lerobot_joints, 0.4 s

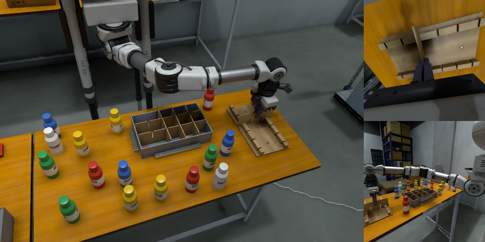R joints -14 99 -89 67 -81 94 -8, 666 468 62, -1 0 -100, 100 -1 -1, 2. Torso joints 595. Base. Camera 1255 -124 824, -62 28 -73, 34 94 6
{"j1.pos": -13.8, "j2.pos": 99.3, "j3.pos": -89.4, "j4.pos": 66.8, "j5.pos": -81.3, "j6.pos": 94.2, "j7.pos": -8.5, "grip.pos": 2, "t1.pos": 595.0, "forward.pos": 0.0, "left.pos": 0.0, "turn_left.pos": 0.0}

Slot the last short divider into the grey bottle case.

{"j1.pos": -12.2, "j2.pos": 103.6, "j3.pos": -86.6, "j4.pos": 67.4, "j5.pos": -78.3, "j6.pos": 98.1, "j7.pos": -6.4, "grip.pos": 0, "t1.pos": 595.0, "forward.pos": 0.0, "left.pos": 0.0, "turn_left.pos": 0.0}
